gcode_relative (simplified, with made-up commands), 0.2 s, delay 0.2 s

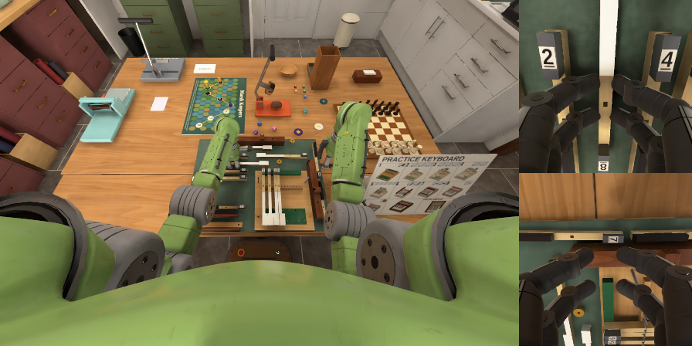R 475 -280 933, 0 0 -100, -100 0 0, 21, tips 18 -18 146, 18 18 147, -18 18 147, -18 -18 147. L 529 121 819, 0 0 -100, -100 1 0, 7, tips 18 12 146, 18 -11 146, -18 -12 146, -18 11 146. Base. Head 0 63. Camera 97 -1 1566, 45 0 -89, 0 -100 0

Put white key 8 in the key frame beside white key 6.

T1 G91 G1 X0.0 Y0.0 Z0.0 A0.0 B0.0 C0.0 S21.1
T2 G91 G1 X-0.3 Y-0.6 Z34.3 A0.0 B0.0 C0.0 S0.0
